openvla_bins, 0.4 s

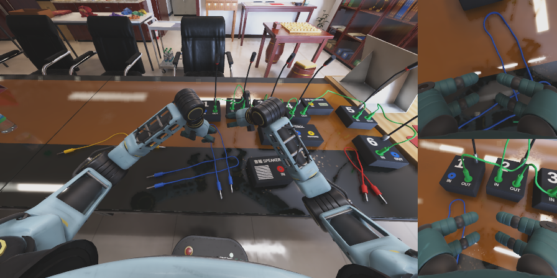R 126 -87 609, -18 -5 98, 97 -19 16, 24, tips 19 -20 109, 19 20 109, -19 20 109, -19 -20 109. L -36 -7 582, 7 39 92, 97 20 -16, 24, tips 19 20 109, 19 -20 109, -19 -21 109, -19 20 109. Base. Head 4 50. Camera 510, 0 -64 -77

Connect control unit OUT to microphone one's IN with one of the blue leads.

128 134 131 110 133 127 54 128 128 128 128 128 128 128 128 128 128 128 128 128 128 128 128 128 128 56 128 128 128 128 128 128 128 128 128 128 128 128 128 128 128 128 128
